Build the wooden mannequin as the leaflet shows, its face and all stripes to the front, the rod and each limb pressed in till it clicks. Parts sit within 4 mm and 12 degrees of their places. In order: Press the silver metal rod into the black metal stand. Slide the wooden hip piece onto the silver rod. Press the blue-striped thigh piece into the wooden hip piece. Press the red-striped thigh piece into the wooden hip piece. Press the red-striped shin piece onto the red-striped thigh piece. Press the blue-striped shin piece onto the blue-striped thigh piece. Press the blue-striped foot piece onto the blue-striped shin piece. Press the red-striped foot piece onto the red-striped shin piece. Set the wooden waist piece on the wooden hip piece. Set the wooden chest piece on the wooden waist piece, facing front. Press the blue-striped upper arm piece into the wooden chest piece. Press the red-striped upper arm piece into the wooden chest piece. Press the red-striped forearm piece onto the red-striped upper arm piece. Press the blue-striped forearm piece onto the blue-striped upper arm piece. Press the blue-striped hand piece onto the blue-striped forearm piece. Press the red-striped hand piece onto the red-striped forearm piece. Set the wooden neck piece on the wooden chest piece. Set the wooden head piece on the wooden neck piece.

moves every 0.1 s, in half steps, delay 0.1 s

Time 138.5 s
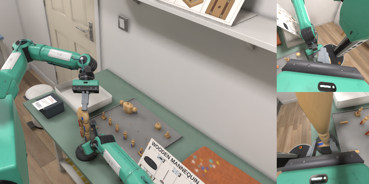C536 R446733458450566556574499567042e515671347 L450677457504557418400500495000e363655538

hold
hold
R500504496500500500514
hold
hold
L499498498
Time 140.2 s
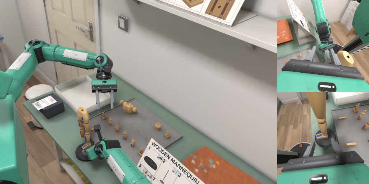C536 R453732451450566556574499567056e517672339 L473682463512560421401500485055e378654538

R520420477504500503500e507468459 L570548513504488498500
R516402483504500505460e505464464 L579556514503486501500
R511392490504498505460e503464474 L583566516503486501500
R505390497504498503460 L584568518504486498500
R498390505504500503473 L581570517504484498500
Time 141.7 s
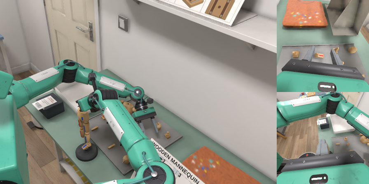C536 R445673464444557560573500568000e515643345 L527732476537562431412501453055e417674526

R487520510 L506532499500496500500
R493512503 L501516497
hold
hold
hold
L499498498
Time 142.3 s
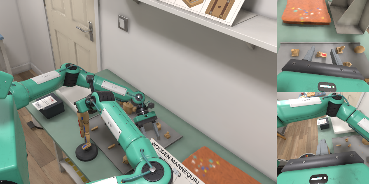C536 R442677466444557560573500568000e514645349 L529738476539562431413501451055e419678524

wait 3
L498512496499498498500
L497526495
L498536496
L500534496
L498528496
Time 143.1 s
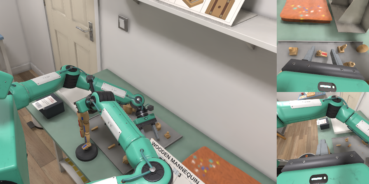C536 R442676466444557561573500568000e514645349 L529743476540561431413501451055e419681523

L497520499
L497510499
hold
hold
L499498498500500500460
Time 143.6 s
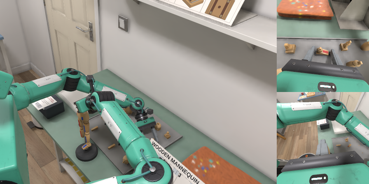C536 R442676466444557561573500568000e514645349 L529748476540561431413501451055e419684522

L499498498500500500460
L498498496500500500460
L498498496502500499490
L499498498502500499490
L499498498500500500490
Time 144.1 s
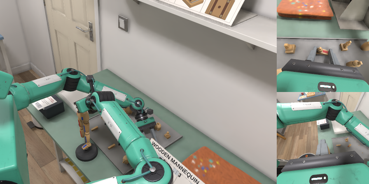C536 R442676466444557561573500568000e514645349 L529748476540561432413501451042e419684522

hold
hold
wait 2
L499480498
L496460497
L489442501502498499500e492462515
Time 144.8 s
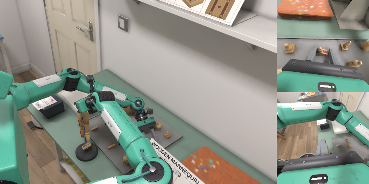C536 R442677466444557561573500568000e514645349 L529746476540561431413501451042e418682523

L478438504500496500500
L454434511500494500500
L430440515501494502500
L413448517500494500500
L403462515500496500500
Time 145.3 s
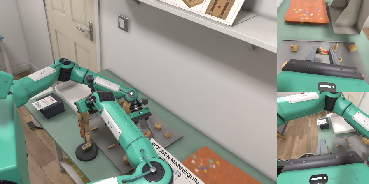C536 R442677466444557561573500568000e514645349 L518731479543562434416501446042e403671532

L398478513500496500500
L396490509499494503500
L396498505498494501500e402486517
L394504501500494500500e406484511
L394510499500494500500
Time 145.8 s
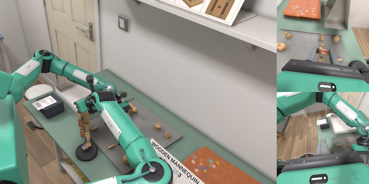C536 R442676466444557561573500568000e514645349 L494727482546561436418501442042e381667537

L395512497
L396514491498496501500
L396516489500494500500
L397516487500494500500
L396516485500494500500
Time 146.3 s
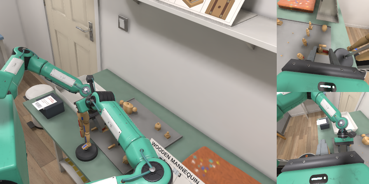C536 R442677466444557561573500568000e514645349 L464731481550561439422502437042e349665536

L400514481498494501500
L403512477498494501500
L417510473
L434508472500496500500
L457504469
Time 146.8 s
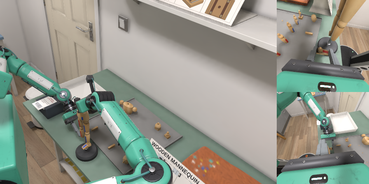C536 R442676466444557561573500568000e515645349 L441735476553561441425501434042e331661531

L478502468500498500500
L500500471
L513498472
L511498481
L505498491
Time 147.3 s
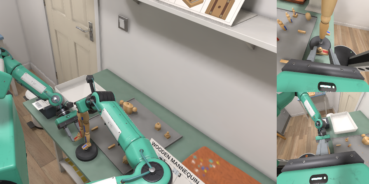C536 R442677466444557561574500568000e515645349 L437736468554561442426501432042e330661530

R496498497
hold
hold
hold
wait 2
R498504496 L511498486
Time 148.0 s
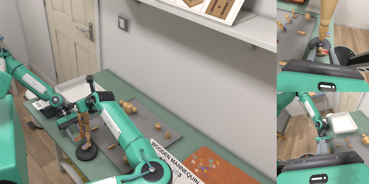C536 R442677466444557561573500568000e514645349 L438736468554561442426501432042e330661530

R498510496 L523498474501500502500
R499510498 L526500470
R499508498500502500500 L519500475
L509498482
R498500496500500500500
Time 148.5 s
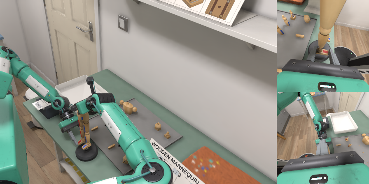C536 R442679466445557561574500567000e515645349 L443736463553561442426500432042e338664533

R498498496
hold
hold
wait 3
R498500496 L501496497
L501492497
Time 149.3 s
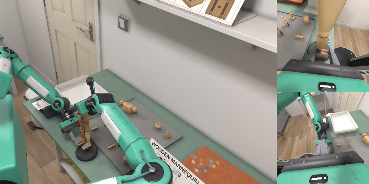C536 R442679466444557561574500567000e515646349 L443736463554561442426500432042e338664533

R498502496 L499488498
R498502496 L497488499
R499504498 L497490499
R499506498 L499490498
R499506498
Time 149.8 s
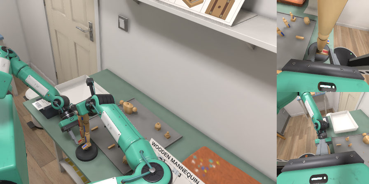C536 R442680466444557561574500567000e515646349 L443734463554561442426500432042e337663533

hold
hold
R498502496 L499494498
R498504496 L499490498
R498506496 L498488496
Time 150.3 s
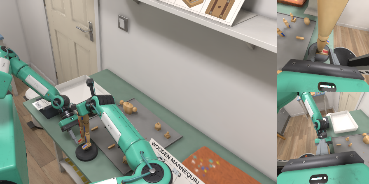C536 R442680466444556561574500567000e515647349 L443733463553562442426500432042e336663532

R498508496 L500488496
R498510496
hold
hold
R498502496 L499492498
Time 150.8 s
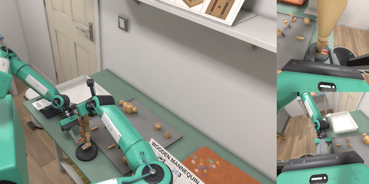C536 R442680466444556561574500567000e515647349 L443733463553562442426500432042e336663532

R498494496 L499496498
R496484497 L499500498
R496474497 L497506499
R499478498
hold
